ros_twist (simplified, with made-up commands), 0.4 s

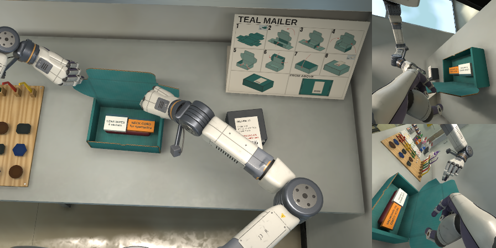R 584 -107 1036, 43 11 -90, 25 94 23, 16, tips 15 25 124, 16 68 125, 6 44 74, -10 40 66, -22 39 60. L 667 133 1066, 40 -49 -78, 76 65 -2, 16, tips 15 -25 124, 15 -69 126, 6 -43 75, -10 -40 66, -22 -39 59. Base. Camera 104 -216 2201, 34 1 -94, 4 -100 0

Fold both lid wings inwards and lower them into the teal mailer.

right_twist: {linear: {x: 0.024, y: -0.097, z: 0.054}, angular: {x: -0.16, y: -0.38, z: 1.08}}
right_gripper: {position: 0.016}
right_thumb: {thumb_x: 0.000, thumb_y: 0.000, thumb_z: 0.000}
right_index: {index_x: 0.000, index_y: 0.000, index_z: 0.000}
right_middle: {middle_x: 0.000, middle_y: 0.000, middle_z: 0.000}
right_ring: {ring_x: 0.000, ring_y: 0.000, ring_z: 0.000}
right_little: {little_x: 0.000, little_y: 0.000, little_z: 0.000}
left_twist: {linear: {x: 0.002, y: 0.001, z: -0.001}, angular: {x: 0.00, y: 0.00, z: 0.00}}
left_gripper: {position: 0.016}
left_thumb: {thumb_x: 0.000, thumb_y: 0.000, thumb_z: 0.000}
left_index: {index_x: 0.000, index_y: 0.000, index_z: 0.000}
left_middle: {middle_x: 0.000, middle_y: 0.000, middle_z: 0.000}
left_ring: {ring_x: 0.000, ring_y: 0.000, ring_z: 0.000}
left_little: {little_x: 0.000, little_y: 0.000, little_z: 0.000}
cmd_vel: {linear: {x: 0.000, y: 0.000}, angular: {z: 0.000}}
